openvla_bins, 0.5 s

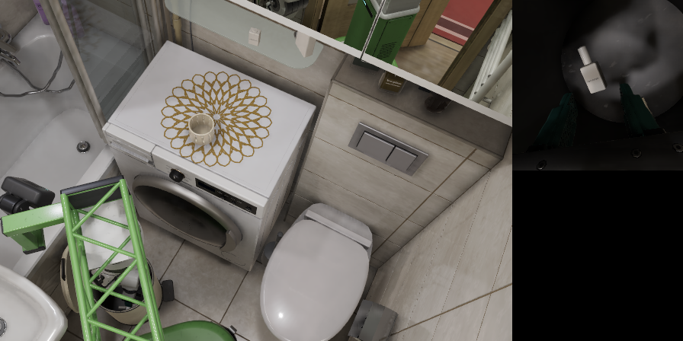R -528 538 2136, -19 56 80, 19 -78 59, 54. Camera 2324, 6 -42 -90

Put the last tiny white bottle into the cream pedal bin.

130 110 91 128 128 128 145
